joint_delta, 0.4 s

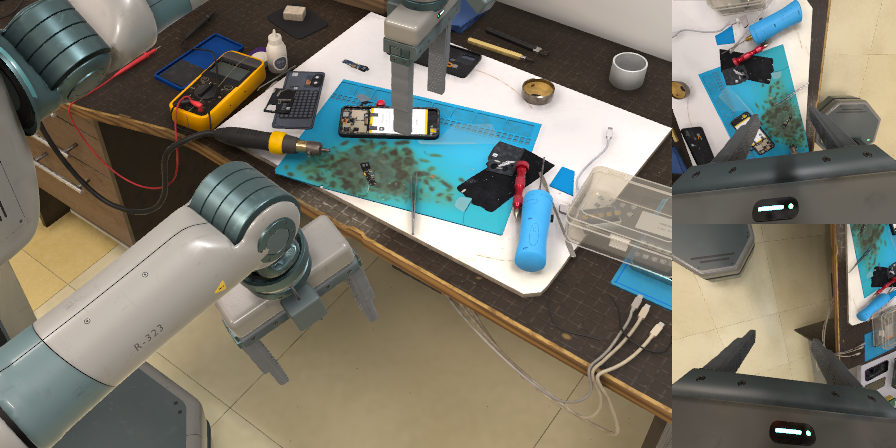R joints 101 5 -84 87 102 -80 104, 569 159 191, 1 29 -96, 35 90 27, 104. L joints 145 87 -126 112 100 -106 34, 420 557 181, 0 -1 -100, 13 -99 1, 92. Torso joints 557. Camera 937 -229 921, -46 52 -72, 78 62 -4

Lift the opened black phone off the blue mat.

R368492504601333782930500 L400632617512411449510500 T499
